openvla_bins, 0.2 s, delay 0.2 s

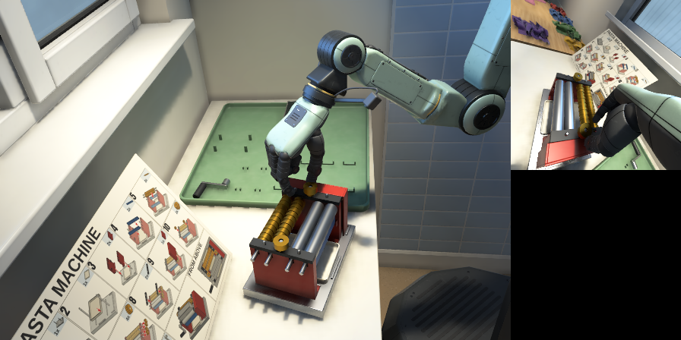R 87 27 906, 12 80 59, -85 38 -35, 18, tips 18 29 149, 20 79 150, 8 52 89, -14 48 80. Base. Camera 720, -11 -80 -59

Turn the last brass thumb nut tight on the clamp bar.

133 131 122 128 128 128 36 129 128 127 128 128 128 128 128 128 128 128 128 128 128 128
